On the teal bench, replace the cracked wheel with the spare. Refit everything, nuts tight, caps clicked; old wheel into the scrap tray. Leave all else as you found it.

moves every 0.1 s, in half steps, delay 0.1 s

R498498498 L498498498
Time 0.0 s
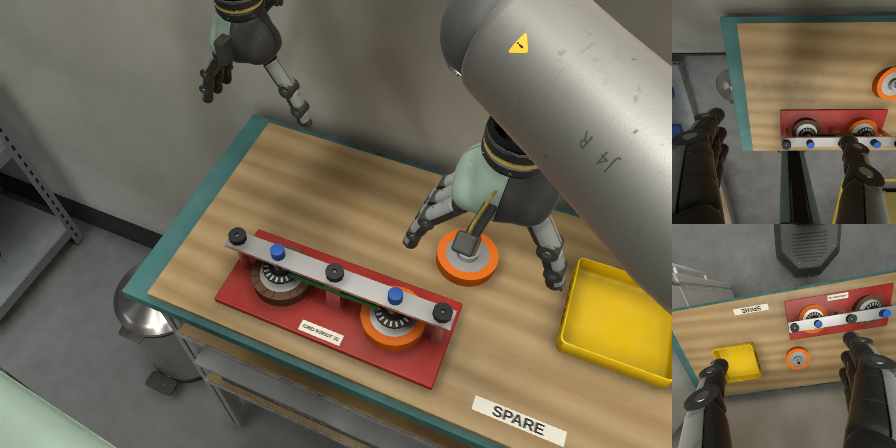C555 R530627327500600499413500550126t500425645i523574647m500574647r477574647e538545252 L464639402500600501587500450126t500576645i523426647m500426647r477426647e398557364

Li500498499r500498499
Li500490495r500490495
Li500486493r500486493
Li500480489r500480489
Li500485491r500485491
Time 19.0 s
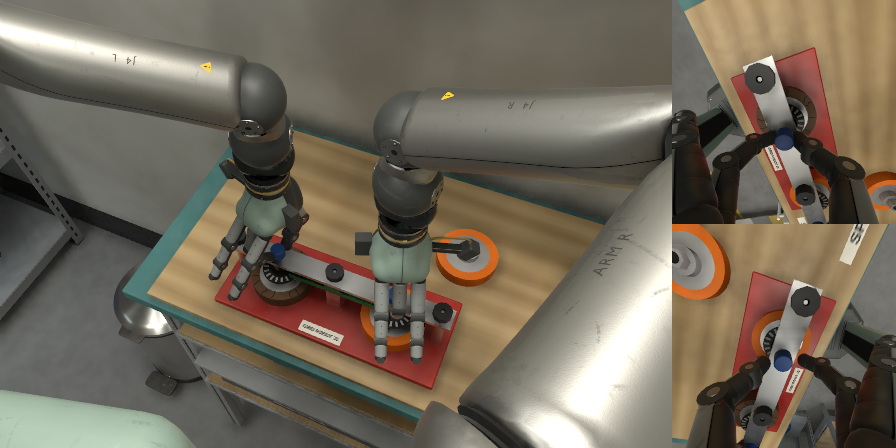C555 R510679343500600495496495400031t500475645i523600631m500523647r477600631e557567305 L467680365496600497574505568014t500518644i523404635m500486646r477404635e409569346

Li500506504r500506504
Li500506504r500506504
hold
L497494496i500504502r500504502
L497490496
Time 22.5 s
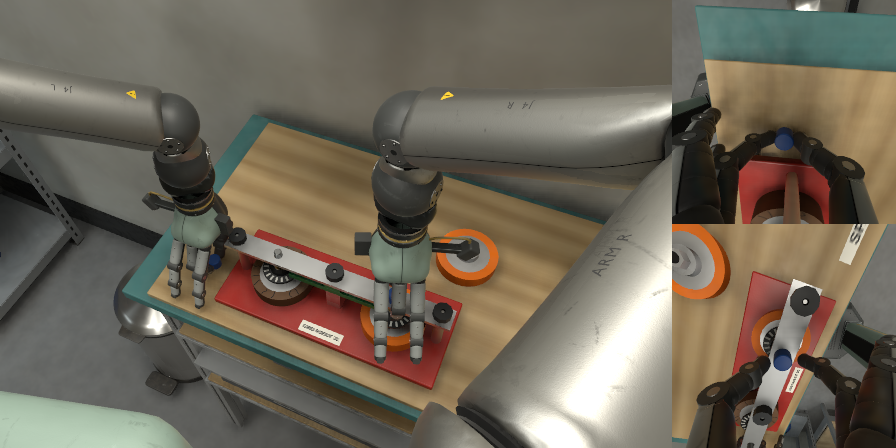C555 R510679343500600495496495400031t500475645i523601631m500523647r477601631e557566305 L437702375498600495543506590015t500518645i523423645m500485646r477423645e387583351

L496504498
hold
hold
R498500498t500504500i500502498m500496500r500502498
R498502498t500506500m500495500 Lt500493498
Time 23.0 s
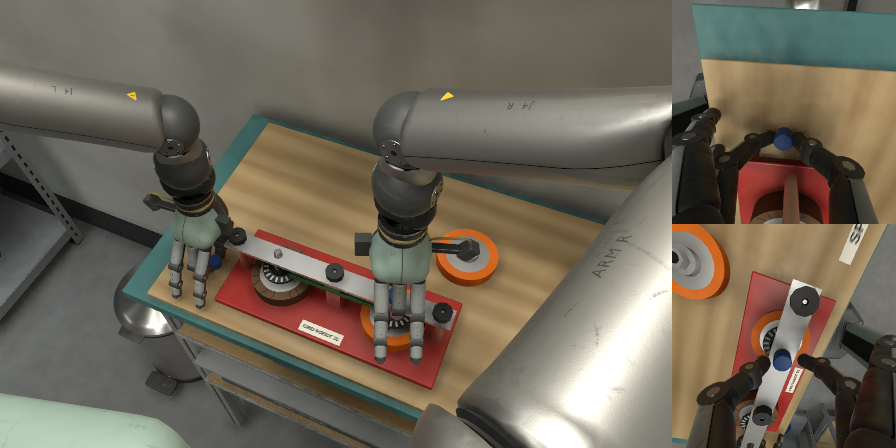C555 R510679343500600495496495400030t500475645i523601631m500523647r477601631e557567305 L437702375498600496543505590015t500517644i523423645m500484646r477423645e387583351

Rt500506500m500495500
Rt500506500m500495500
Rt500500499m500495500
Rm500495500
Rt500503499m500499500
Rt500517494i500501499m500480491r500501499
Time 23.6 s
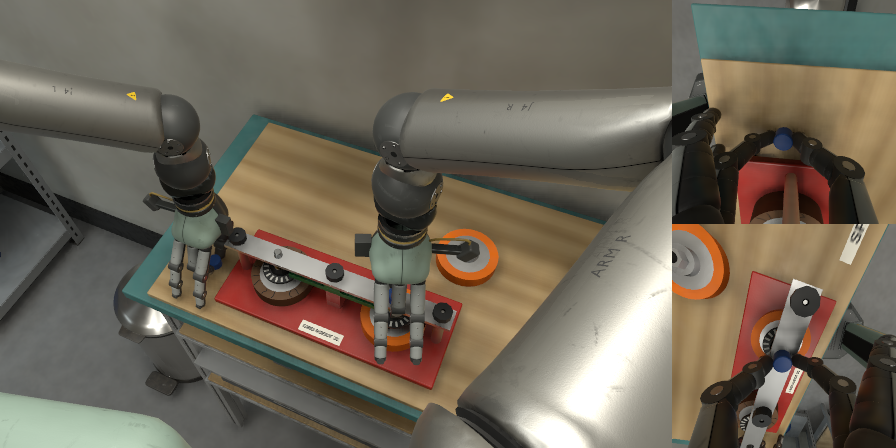C555 R510680343500600495496495400020t500479645i523600632m500516647r477600632e557567305 L437702375498600496543505590015t500517644i523423645m500484646r477423645e387583351

R498498500t500530486i500498501m500463477r500498501
Rt500538478i500495504m500453464r500495504
R496494498i500494504r500494504
R497488496i500496503r500496503 L497502496500498500500
R497484496i500498502r500498502
R496480498t500535479
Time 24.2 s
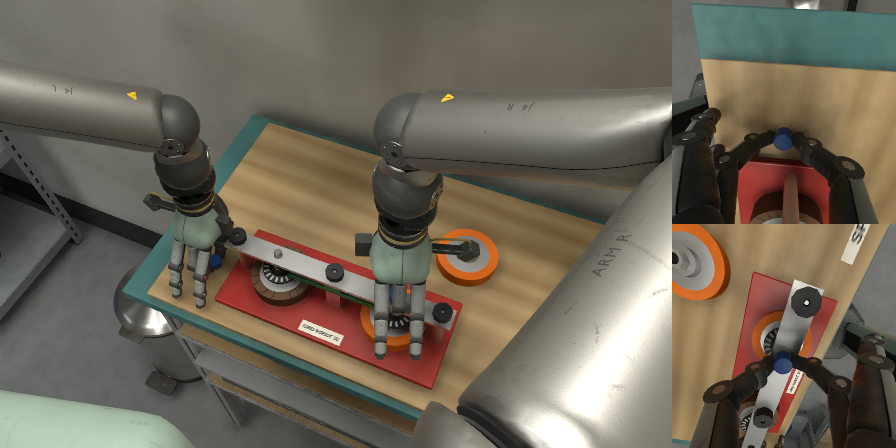C555 R511680343500600495496495400014t500482644i523590640m500513646r477590640e557567305 L437702375498600496542505590015t500517644i523423645m500484646r477423645e387583351

R496486498
R498488500t500533481i500499500r500499500
R498488500i500498501r500498501
R498488500i500497502r500497502
Ri500495503r500495503
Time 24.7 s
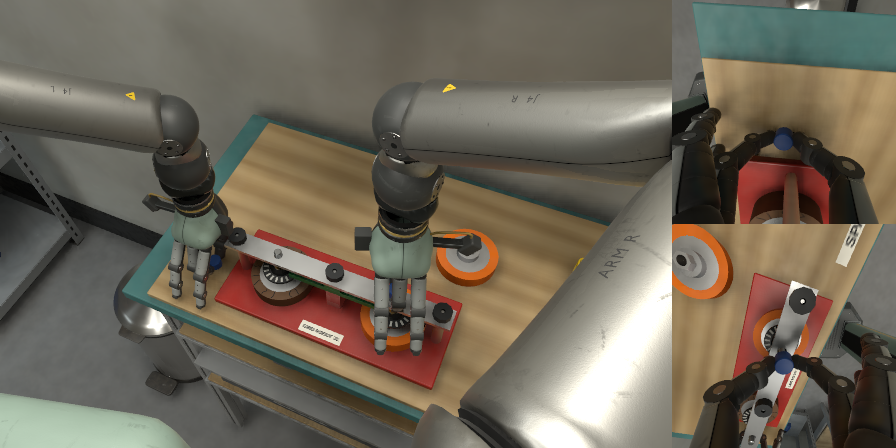C555 R510676343500600495496495400013t500483644i523588640m500514646r477588640e558565304 L437702375498600496542504591015t500517644i523423645m500484646r477423645e387583351

hold
Ri500498501r500498501
Ri500498501r500498501
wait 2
R498494498t500529485i500498501m500459472r500498501
R499486496t500524489i500498501m500465479r500498501
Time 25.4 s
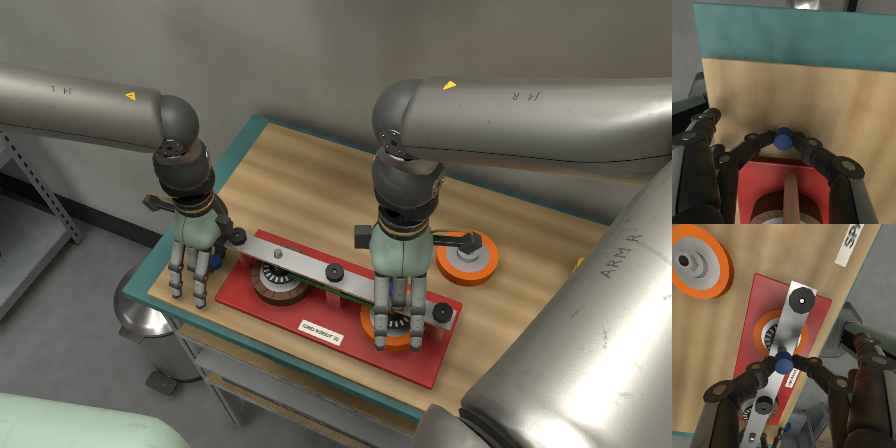C555 R510675343500600495496495400013t500483644i523583643m500514646r477583643e558565304 L437702375498600496542504591015t500517644i523423645m500484646r477423645e387583351

R505474489500504500500t500518493m500473486
R515466476500510500500t500515494m500476488
R534470452500518500500t500513495i500499500m500479490r500499500e536484452
R551482430500528500500t500512496m500481492
R558506421500532500500t500511497i500499500m500483493r500499500
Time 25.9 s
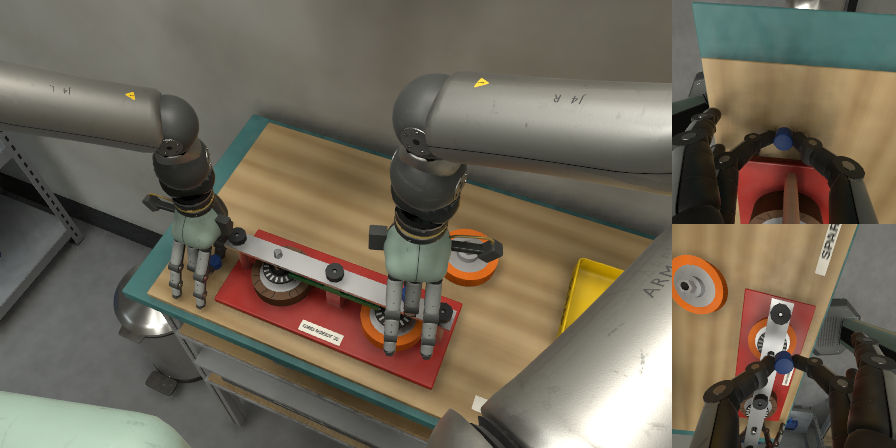C555 R516669336499600495486495401015t500483644i523580644m500515646r477580644e563561297 L437702375498600496542505591015t500517644i523423645m500484646r477423645e387583351

R556530422498530500500t500510497i500498501m500484493r500498501
R547554433498526500500i500497501m500485494r500497501e543556435
R537570446498522500500m500486494e533574446
R529582459498516500500t500510496e518564468
R520588472500510498500t500509497e506558485 Le506502499
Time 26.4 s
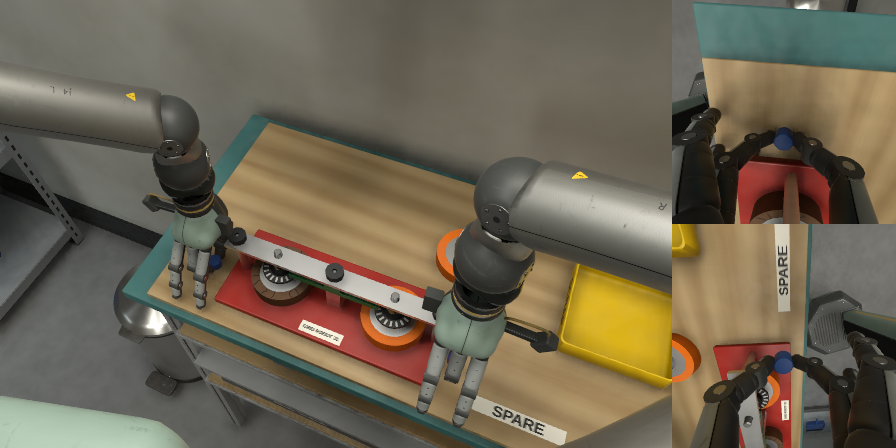C555 R530682318497600495462494408015t500482645i523577645m500515646r477577645e576573277 L437702375498600496542504591016t500517644i523423645m500484646r477423645e387583351

R510582485502506498500
R503566492m500486494
R498544498
R498530498m500487495
R498520498500500500500
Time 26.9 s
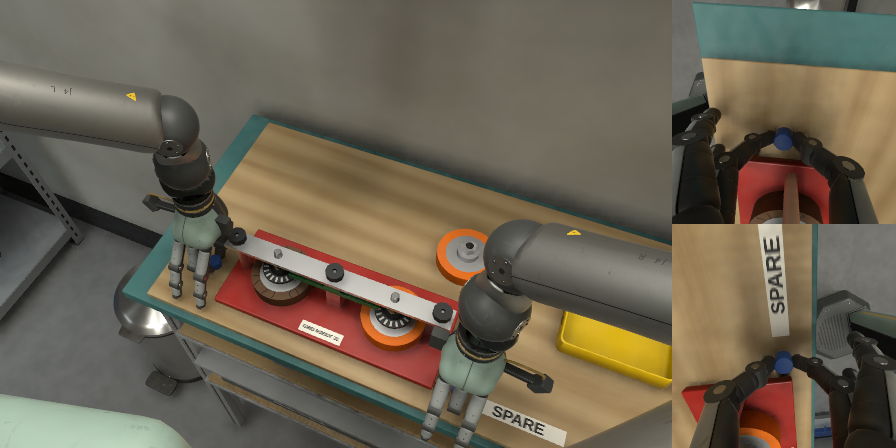C555 R532700315498600495458495409015t500482645i523577645m500515646r477577645e576584277 L437702375498600496542504591015t500517644i523423645m500484646r477423645e387583351

R498512498
R498506500
hold
hold
R496500498500498500500t500505499m500489496 L496502498498498500500t500495499m500511496
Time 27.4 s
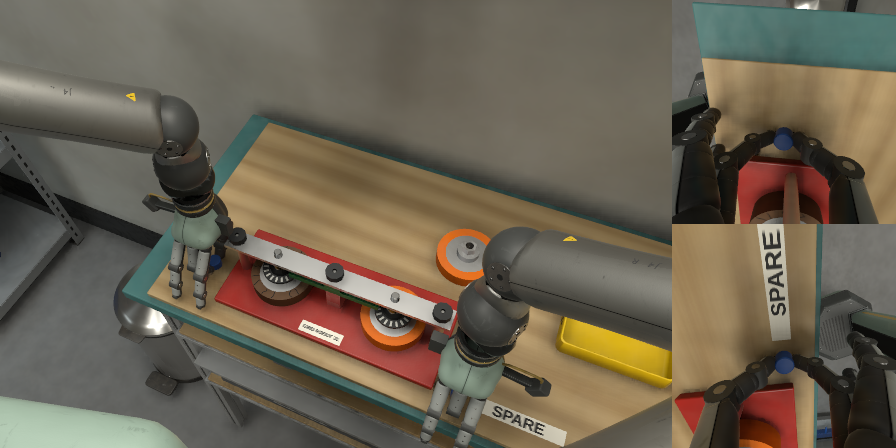C555 R532702315498600495458495409015t500483644i523577645m500516646r477577645e576585277 L437702375498600496542504591016t500517644i523423645m500484646r477423645e387583351

R496500498500496500500t500502500m500496499 L496500498t500498500m500504499
Rt500499500m500501500 L496500498500498500500t500501500m500499500
hold
Rt500499500 Lt500501500
R496498499t500498500m500500499 Lt500502500m500500499
